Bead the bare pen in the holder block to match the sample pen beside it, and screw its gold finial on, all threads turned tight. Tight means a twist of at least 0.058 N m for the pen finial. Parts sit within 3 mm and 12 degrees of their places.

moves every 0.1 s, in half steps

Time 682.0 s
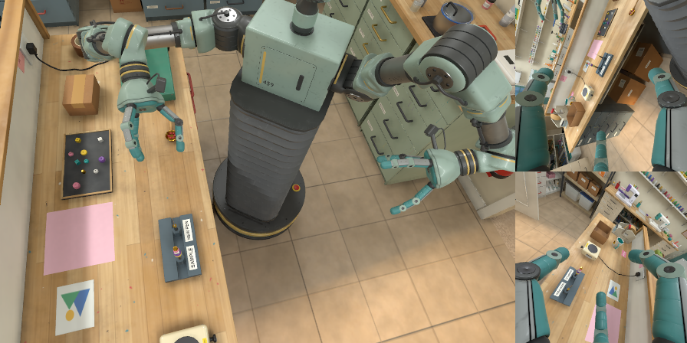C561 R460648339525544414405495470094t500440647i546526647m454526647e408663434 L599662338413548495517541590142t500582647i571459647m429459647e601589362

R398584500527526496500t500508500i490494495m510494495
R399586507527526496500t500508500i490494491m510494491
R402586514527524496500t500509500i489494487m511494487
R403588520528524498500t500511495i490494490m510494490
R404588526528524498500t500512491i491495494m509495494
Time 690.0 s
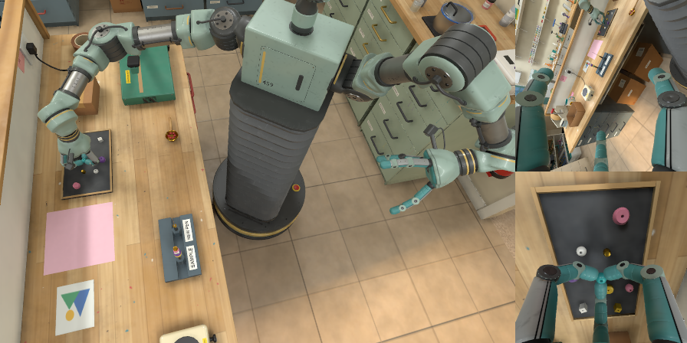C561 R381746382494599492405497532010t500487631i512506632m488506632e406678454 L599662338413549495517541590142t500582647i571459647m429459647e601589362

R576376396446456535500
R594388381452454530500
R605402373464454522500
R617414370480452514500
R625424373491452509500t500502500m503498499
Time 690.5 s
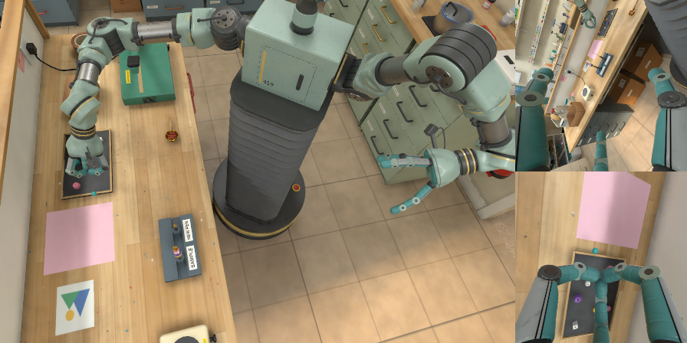C561 R397725359484591461401485506004t500489630i508504630m492505630e406675453 L599662338413548495517541590142t500582647i571459647m429459647e601589362

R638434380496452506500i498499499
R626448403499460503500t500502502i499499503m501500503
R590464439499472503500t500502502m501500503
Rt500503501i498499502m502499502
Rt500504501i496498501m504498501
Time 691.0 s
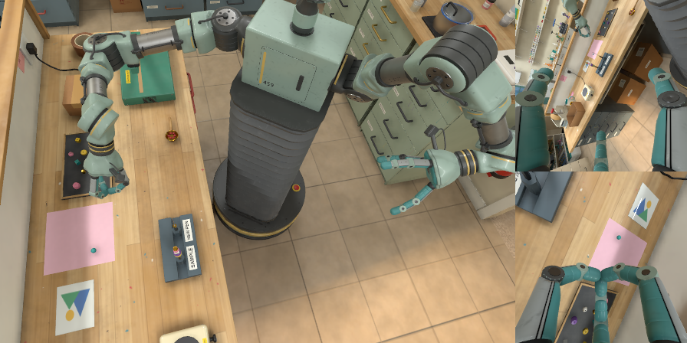C561 R417716342491590457403482483001t500491632i507504632m492504632e408674436 L600662338413548495517541590142t500582647i571459647m429459647e601589362

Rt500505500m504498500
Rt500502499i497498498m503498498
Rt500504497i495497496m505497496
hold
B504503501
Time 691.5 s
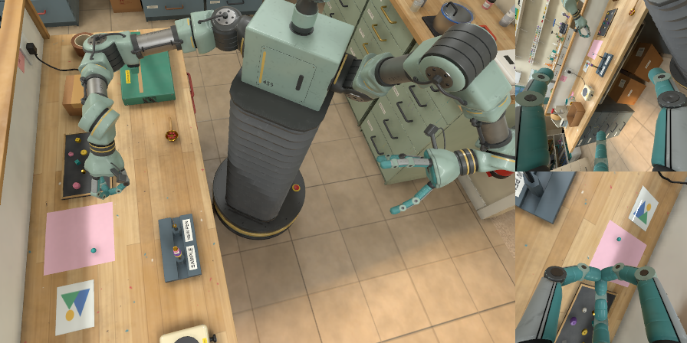C561 R418716342491590457403482482000t500492634i506504634m493504634e408674435 L599662338413548495517541590142t500582647i571459647m429459647e601589362

B513508504
B524516508
B535523512
B543530514
B549533516
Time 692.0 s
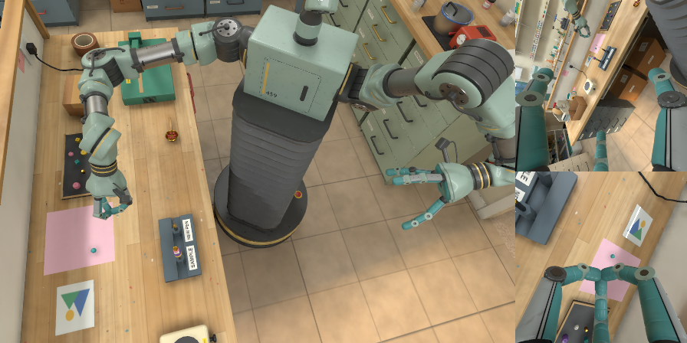C561 R424716323493590456404482479000t500492634i506504634m493504634e412674415 L605662325413549492515541590142t500582647i571459647m429459647e607590348

B549534516
B547531516
B541528513
B533522511
B521514507
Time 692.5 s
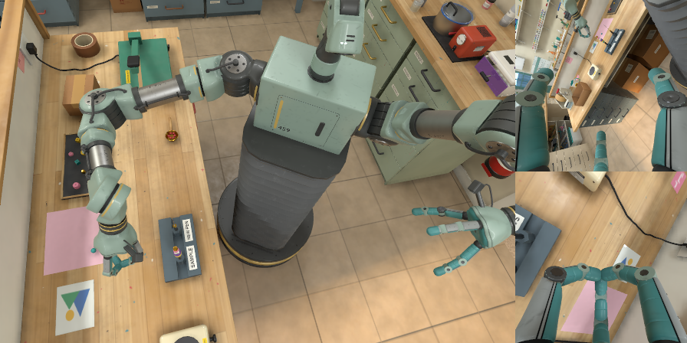C561 R437716290494590457405481474000t500492634i506504634m493504634e419674383 L618662300413548488510541591142t500582647i571459647m429459647e617589326

B509506504
hold
hold
hold
hold
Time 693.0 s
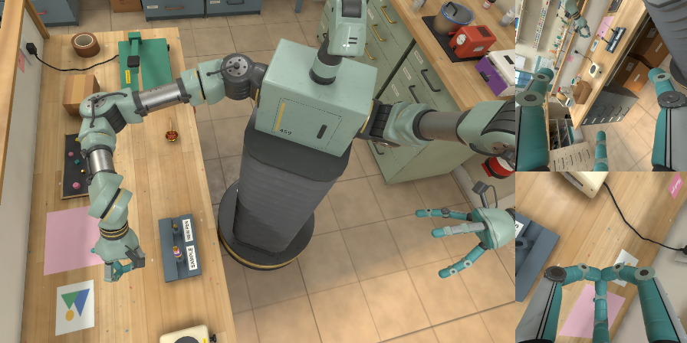C561 R438715288495590456405482473000t500492634i506504634m493504634e420674380 L619661300413548487510541591142t500582647i571459647m429459647e619589324

hold
hold
hold
hold
hold
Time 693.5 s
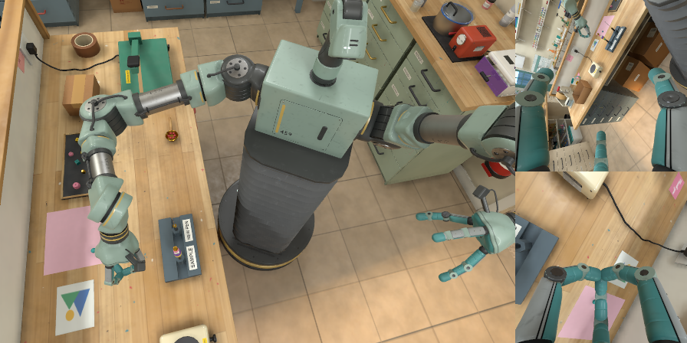C561 R438716287495590456405482473000t500492634i506504634m493504634e420674379 L619662299413548487510541591142t500582647i571459647m429459647e619589324

hold
hold
hold
hold
R482502513506502499500
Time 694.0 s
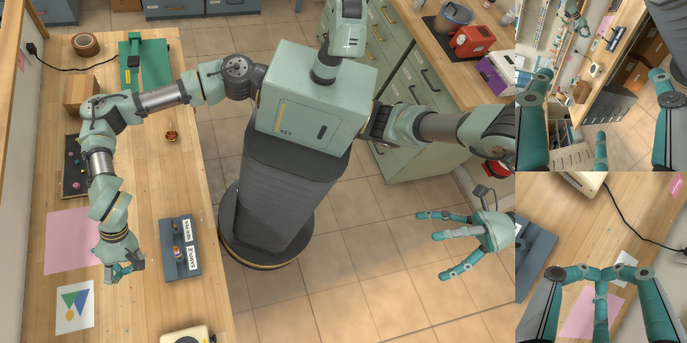C561 R438716287495590456405482473000t500492634i506504634m493504634e420674379 L619662299413548487510541591142t500582647i571459647m429459647e618589323

R462508527513504500500t500501498i498499497m502499497
R431524545524506499500t500494499i505503498m496503498
R410542557532508498500t500490500i509505499m491505499
R396560561539510497500t500490501i509505500
R395572562541512498500t500494500
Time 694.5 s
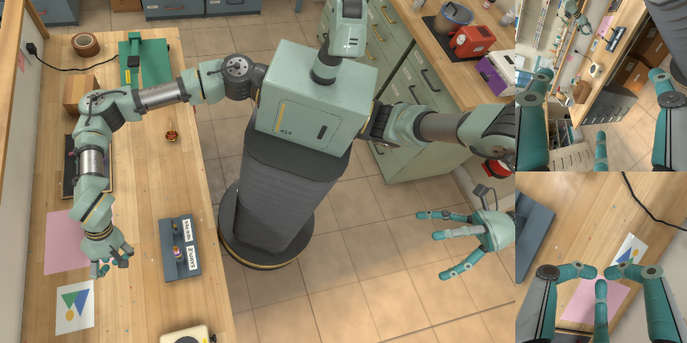C561 R426722294494595470404486474015t500483633i513507632m487507632e419672382 L619662299413548487510541591142t500582647i571459647m429459647e618589324

R398582560542512500500m497502500
R404588560542512500500
R413596555543512501500
R424600550540512501500
R445592538534510501500
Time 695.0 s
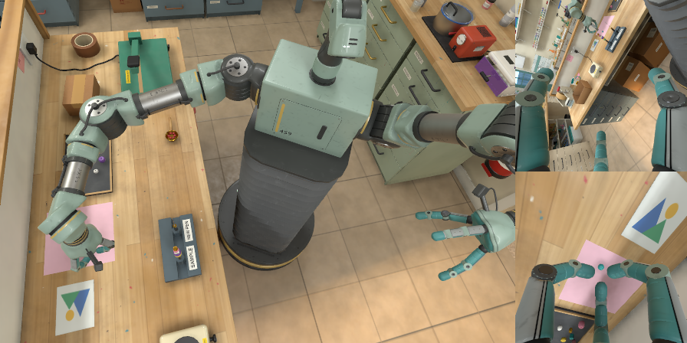C561 R408739306494600498402494479021t500481633i516509633m484509632e421674377 L619662299413548487510541591142t500582647i571459647m429459647e618589323

R465574528526508503500
R484546517517504503500
R494524510
hold
hold
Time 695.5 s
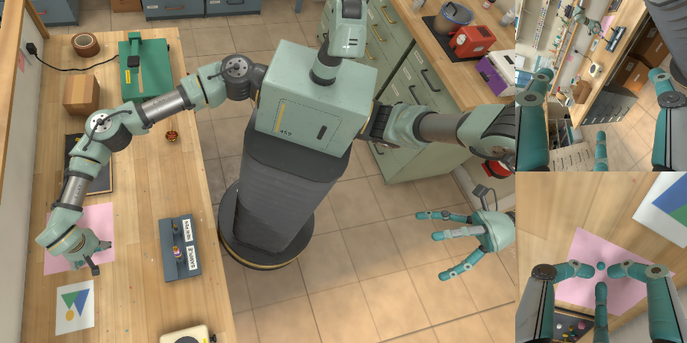C561 R403749309493599510402495482021t500481633i516509633m484509632e425677371 L619662299413548487510541591142t500582647i571459647m429459647e618589324

hold
hold
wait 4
R500498504
hold
hold
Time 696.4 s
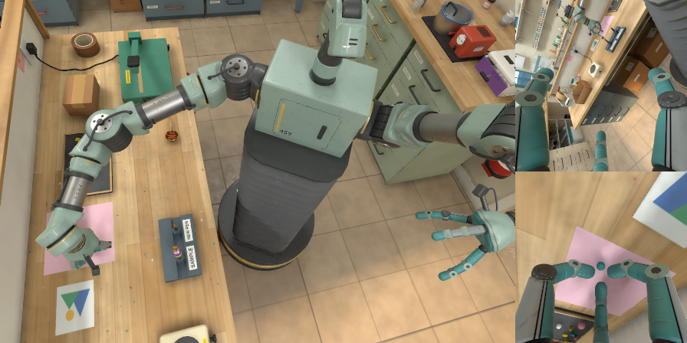C561 R403750310493599510402495482021t500481633i516509633m484509632e425678371 L619662299413548487510541591142t500582647i571459647m429459647e618589324

R501496502
hold
R503496501
R504496503499496498500
R502496504496488495500
R500496504493482495500
R498498505492478493500
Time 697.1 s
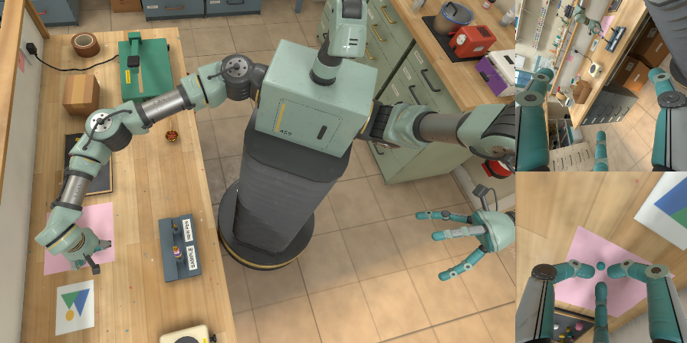C561 R403750309494599509402496479021t500481633i516509633m484509632e424678372 L619662299413548487510541591142t500582647i571459647m429459647e618589324

R500498504492478493500
R500498504492480493500
R500496504493482495500
R500496504493482495500
R502498504493484495500
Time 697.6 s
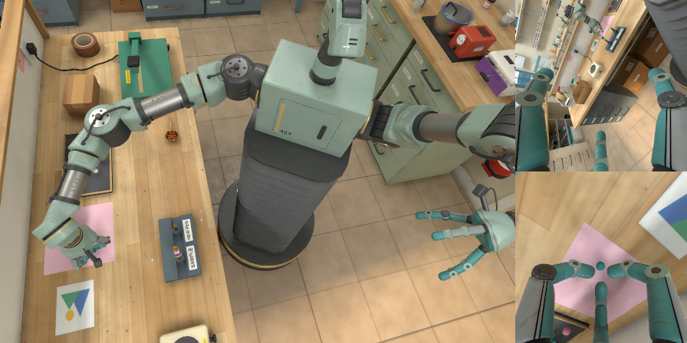C561 R402750310498600503406499465021t500481633i516509633m484509632e423678375 L619662299413548487510541591142t500582647i571459647m429459647e618589324

R500498504494484496500
R502504504494486496500
R502514504
R504524503
R501532502
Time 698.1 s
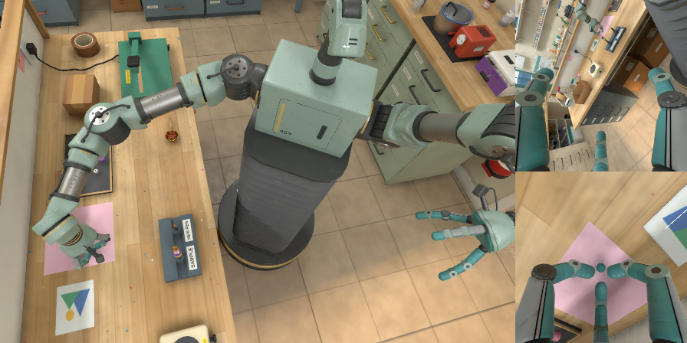C561 R402752310500600500409500458021t500481633i516509633m484509632e422679377 L619662299413548487510541591142t500582647i571459647m429459647e618589324

R503532501
R501530502
R501520502
hold
hold
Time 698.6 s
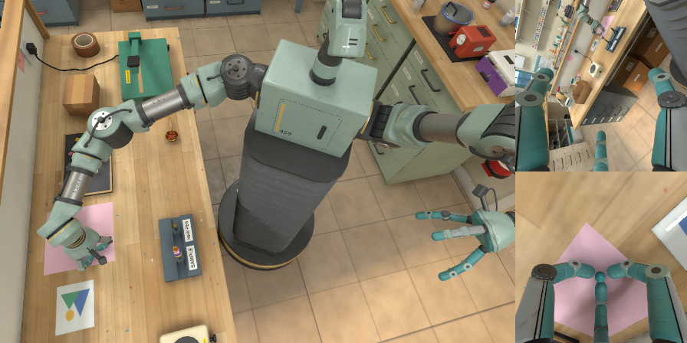C561 R402757310500600500410500457021t500481633i516509633m484509632e423682376 L619662299413548487510541591142t500582647i571459647m429459647e618589324

hold
R504498503t500506500i495498500m504498500
hold
Ri495497500m504498500
Rt500505500i496497500m504497500
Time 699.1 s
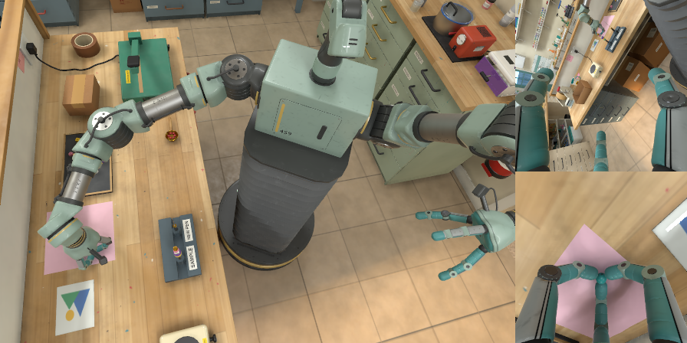C561 R402757310500600500410500457012t500487633i512507633m487508633e423682376 L619662299413548487510541591142t500582647i571459647m429459647e618589324

Rt500500499i499499499m501499499
Rt500503498i496497497m504497497
Ri495497497m505497497
Rt500504498i495497497
hold
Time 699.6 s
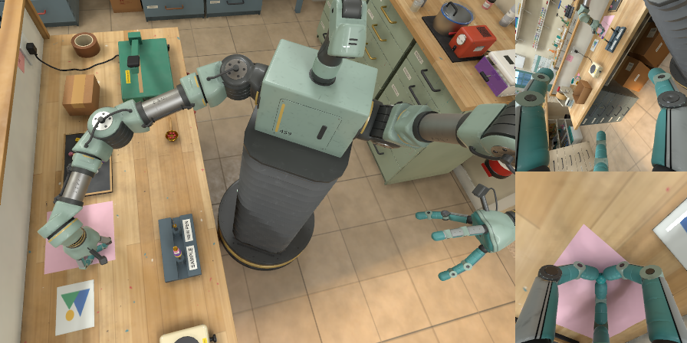C561 R402758310500600500410500457010t500487633i511506633m488507633e423682376 L619662299413548487510541591142t500582647i571459647m429459647e618589324

hold
R503476501498508501500
R505456502495518503500
R509428505485542505500
R517412507472564507500e470480575
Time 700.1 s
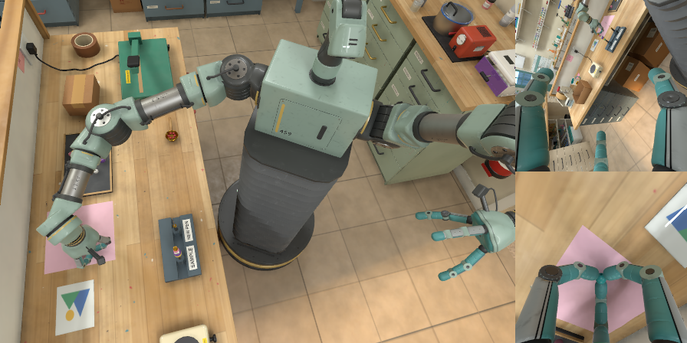C561 R403753310499600498407498464010t500488633i511506633m488507633e422680379 L619662299413548487510541591142t500582647i571459647m429459647e618589324

R527402509462582505500e468486595
R537398511454592502500
R544400512452594497500
R553402512451596490500
R562406512454596482500
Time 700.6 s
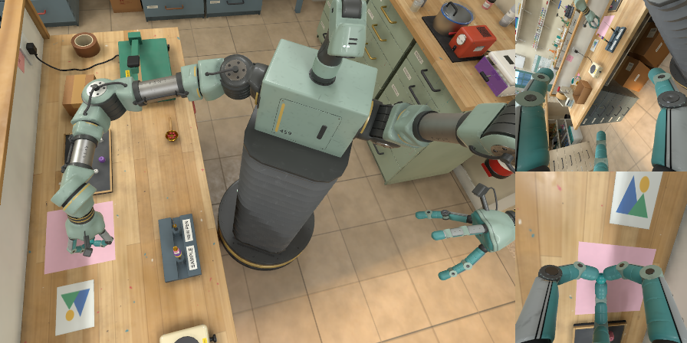C561 R408735311489596474402495521010t500488633i511506633m488507633e416677397 L619662299413548487510541591142t500582647i571459647m429459647e618589324

R571410514458596474500
R581414516467598465500
R587418518475598459500
R592428520483598455500
R595434523488598452500
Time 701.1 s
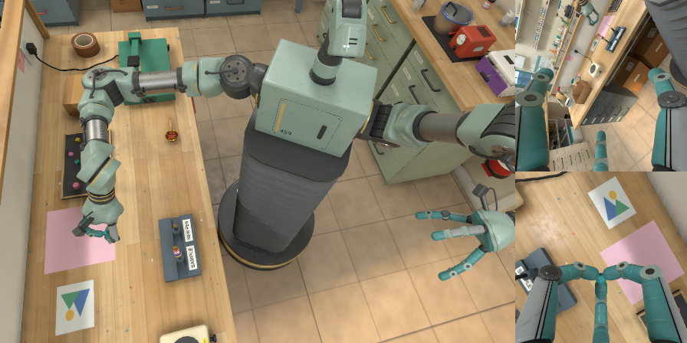C561 R423719313487591461436522573010t500488633i511506633m488507633e415675404 L619662299413548487510541591142t500582647i571459647m429459647e618589323

R601442525497596453500
R602450526505596451500
R604460527516596455500
R603468528524596457500
R603478530531596463500
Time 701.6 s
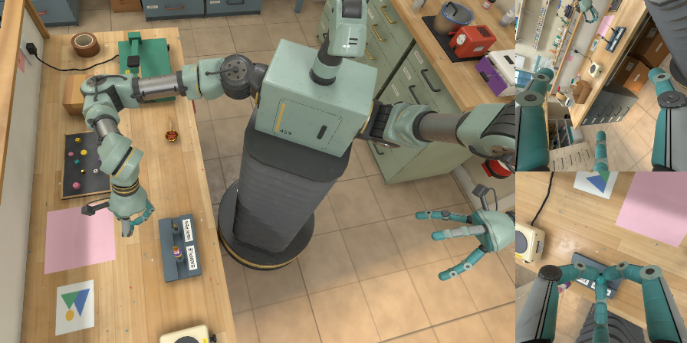C561 R440711317492594468493531595010t500488633i511506633m488507633e416675396 L619662299413548487510541591142t500582647i571459647m429459647e618589323

R602488533535596467500
R597498535537594475500e523486414
R590508534535588481500e522480425
R573512531530574488500e517478443
R554514525522558494500e512490461
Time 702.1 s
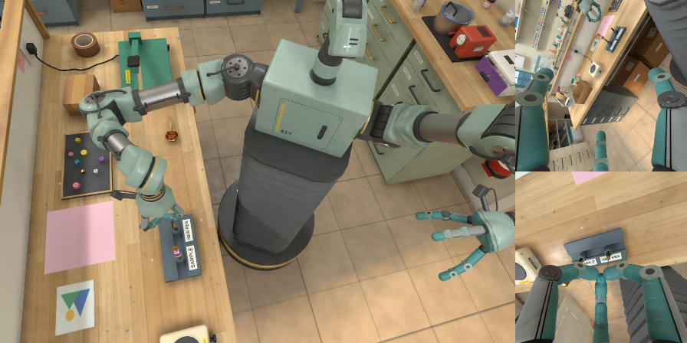C561 R460711324499600494557505582010t500488633i511506633m488507633e420673381 L619662299413548487510541591142t500582647i571459647m429459647e618589323

R535510517513536496500
R518506509506520499500
hold
hold
hold
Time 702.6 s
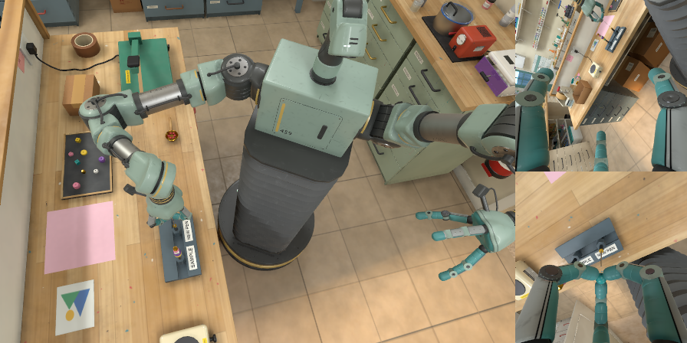C561 R464712326500600500570500572010t500488633i511506633m488507633e421672378 L619662299413548487510541591142t500582647i571459647m429459647e618589323

hold
R499496503498504486500
R497492504495510471500
R495488504489518450500
R494486505485524436500
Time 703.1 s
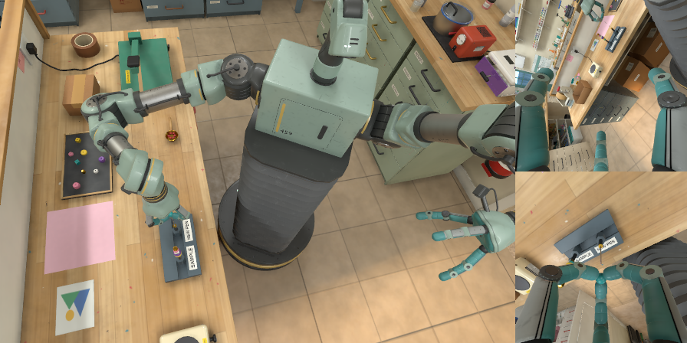C561 R464712326515599497573491568010t500488633i511506633m488507633e420675382 L619662299413548487509541591142t500582647i571459647m429459647e619589323

R494486505482526431500
R493486503481524434500
R496488502481522443500
R498490501483520451500
R501490502485516460500
